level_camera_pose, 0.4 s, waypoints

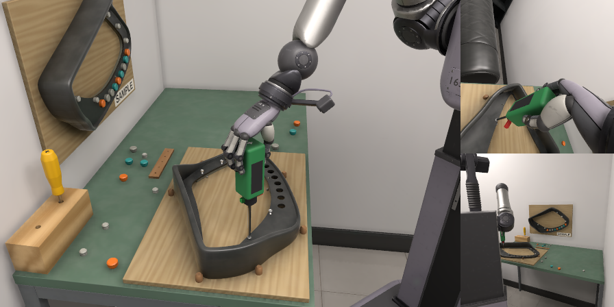R 34 378 632, -3 100 -3, -85 -4 -52, 37, tips 11 16 104, 18 64 105, 4 66 105, -10 67 102. Base. Camera 583, -1 49 87, 100 1 0
R508595408497600497415496448037t500500500i500500500m500500500r500500500 B500500500

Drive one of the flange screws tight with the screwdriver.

R508593408498600497425496434022t507524493i499486497m499491498r501497499
